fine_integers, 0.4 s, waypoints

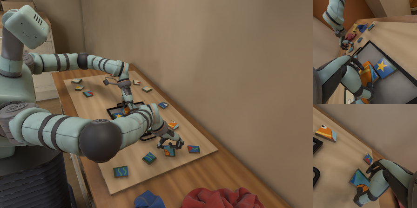R 589 -350 28, 0 0 -100, 89 -46 0, 29, tips 13 10 91, 13 68 92, 5 36 62. L 526 -61 45, 0 0 -100, -9 100 0, 26, tips 13 -13 91, 13 -64 92, 6 -38 53. Base. Camera 193 -817 627, 46 70 -54, 86 -49 10
58924,-35015,2752,26834,16311,69,2924,1309,1028,9087,1285,6788,9165,503,3636,6222,52589,-6103,4520,1417,-31362,47,2577,1339,-1268,9116,1349,-6440,9167,553,-3770,5251,0,0,0

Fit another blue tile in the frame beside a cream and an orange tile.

58918,-35038,2729,26828,16308,58,2964,1232,987,9078,1246,6799,9163,474,3648,6224,52634,-5923,4580,1449,-31380,60,1029,1340,-1780,9000,1434,-5793,9010,552,-3721,5316,33,-42,0
